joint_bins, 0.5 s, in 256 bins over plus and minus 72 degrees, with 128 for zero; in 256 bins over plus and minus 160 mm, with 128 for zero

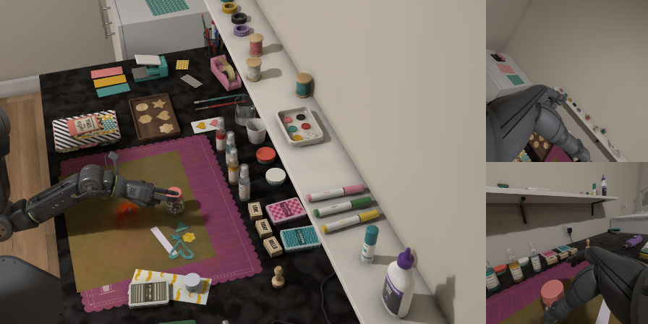R joints -13 -6 55 130 0 -50 63, 304 -554 104, 74 -26 -62, -18 -97 19, 81, tips 13 -10 103, 20 88 105, 5 90 105, -8 34 54, -18 32 48. L joints 95 53 -41 122 -90 57 -62, 408 65 606, 0 -99 -11, -100 -1 9, 81, tips 13 10 103, 18 -89 104, 3 -89 105, -11 -90 102, -24 -88 86. Torso joints 671. Camera -700 -1384 1427, 63 36 -69, 48 -88 -1

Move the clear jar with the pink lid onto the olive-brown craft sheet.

115 141 124 138 127 116 147 255 128 128 128 128 128 128 128 128 128 128 128 129 128 128 129 128 128 128 128 128 128 128 255 128 128 128 128 128 128 128 128 128 128 128 128 128 128 128 128
